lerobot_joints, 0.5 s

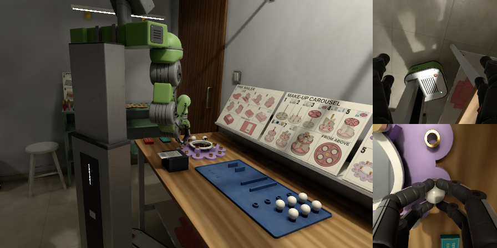R joints -26 -11 51 72 121 147 -2, 442 -16 63, 0 0 -100, -86 51 0, 0, tips 19 -7 145, 18 9 147, -18 9 146, -18 -10 147. L joints 63 -17 83 49 114 154 -146, 270 564 150, 0 0 -100, 95 -31 0, 126, tips 18 74 147, 18 -74 147, -18 -74 147, -18 74 147. Torso joints 695. Base. Camera -664 -861 539, 78 57 -25, 60 -80 4
{"right_j1.pos": -26.4, "right_j2.pos": -10.7, "right_j3.pos": 51.3, "right_j4.pos": 71.9, "right_j5.pos": 120.9, "right_j6.pos": 146.7, "right_j7.pos": -1.9, "right_grip.pos": 0, "right_thumb_x.pos": 19.1, "right_thumb_y.pos": -7.4, "right_thumb_z.pos": 145.1, "right_index_x.pos": 18.4, "right_index_y.pos": 9.1, "right_index_z.pos": 147.0, "right_middle_x.pos": -18.4, "right_middle_y.pos": 8.9, "right_middle_z.pos": 146.4, "right_ring_x.pos": -18.4, "right_ring_y.pos": -10.1, "right_ring_z.pos": 146.9, "left_j1.pos": 62.7, "left_j2.pos": -17.1, "left_j3.pos": 83.3, "left_j4.pos": 49.2, "left_j5.pos": 114.4, "left_j6.pos": 154.3, "left_j7.pos": -146.3, "left_grip.pos": 100, "left_thumb_x.pos": 18.4, "left_thumb_y.pos": 74.0, "left_thumb_z.pos": 146.6, "left_index_x.pos": 18.4, "left_index_y.pos": -74.1, "left_index_z.pos": 146.5, "left_middle_x.pos": -18.4, "left_middle_y.pos": -74.1, "left_middle_z.pos": 146.5, "left_ring_x.pos": -18.4, "left_ring_y.pos": 74.1, "left_ring_z.pos": 146.5, "t1.pos": 694.6, "forward.pos": 0.0, "left.pos": 0.0, "turn_left.pos": 0.0}

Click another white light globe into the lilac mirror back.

{"right_j1.pos": -26.3, "right_j2.pos": -9.2, "right_j3.pos": 46.9, "right_j4.pos": 72.7, "right_j5.pos": 123.9, "right_j6.pos": 142.7, "right_j7.pos": 1.2, "right_grip.pos": 0, "right_thumb_x.pos": 18.0, "right_thumb_y.pos": 2.6, "right_thumb_z.pos": 140.2, "right_index_x.pos": 18.4, "right_index_y.pos": -11.5, "right_index_z.pos": 136.4, "right_middle_x.pos": -18.4, "right_middle_y.pos": -9.9, "right_middle_z.pos": 137.1, "right_ring_x.pos": -18.4, "right_ring_y.pos": 11.7, "right_ring_z.pos": 135.9, "left_j1.pos": 62.4, "left_j2.pos": -16.8, "left_j3.pos": 83.1, "left_j4.pos": 49.0, "left_j5.pos": 114.3, "left_j6.pos": 154.3, "left_j7.pos": -146.1, "left_grip.pos": 100, "left_thumb_x.pos": 18.4, "left_thumb_y.pos": 74.0, "left_thumb_z.pos": 146.6, "left_index_x.pos": 18.4, "left_index_y.pos": -74.1, "left_index_z.pos": 146.5, "left_middle_x.pos": -18.4, "left_middle_y.pos": -74.1, "left_middle_z.pos": 146.5, "left_ring_x.pos": -18.4, "left_ring_y.pos": 74.1, "left_ring_z.pos": 146.5, "t1.pos": 694.3, "forward.pos": 0.0, "left.pos": -0.1, "turn_left.pos": 0.0}
